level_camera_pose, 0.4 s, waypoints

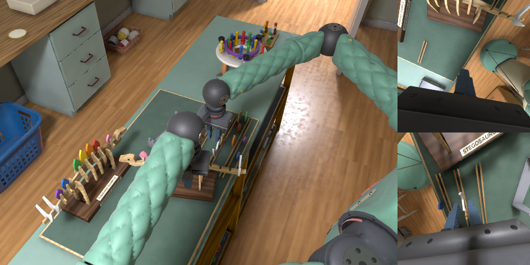R 55 945 852, -1 100 0, -91 -1 41, 20. L -28 794 547, 0 100 0, 99 0 -14, 0. Camera 1069, 0 73 68, 100 0 0
R514736463499600500409499541020 L493699387500600500599500486000

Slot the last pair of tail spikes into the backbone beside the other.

R516751465500600500409501542020 L493699386500600500599500486000
